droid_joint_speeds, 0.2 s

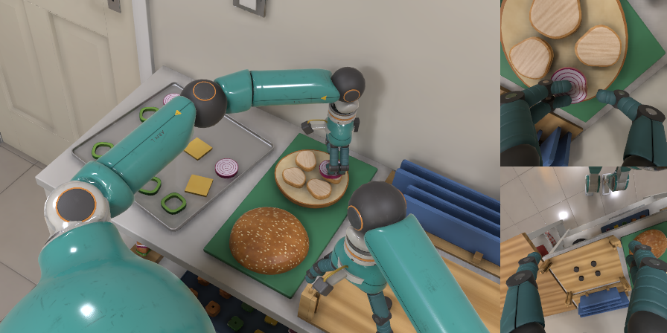R joints 156 83 -80 123 136 -102 -12, 323 -184 283, 0 0 -100, 0 100 0, 126, tips 0 -75 146, 12 74 147, -12 74 147. L joints 121 44 -89 48 -76 87 85, 680 182 54, 1 1 -100, 57 82 2, 32, tips 0 26 129, 12 -24 131, -12 -24 131. Torso joints 370. Base. Camera -149 -472 1168, 44 50 -74, 78 -63 4

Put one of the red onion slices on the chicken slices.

[0.00, 0.00, 0.00, 0.00, 0.00, 0.00, 0.00, 0.00, 0.000, 0.000, 0.000, 0.000, 0.000, 0.000, 0.000, 0.000, 0.000, 0.07, 0.02, 0.01, -0.01, 0.02, 0.08, -0.01, 0.74, 0.000, 0.000, 0.000, 0.000, 0.000, 0.000, 0.000, 0.000, 0.000, 0.000, 0.000, 0.000, 0.00]
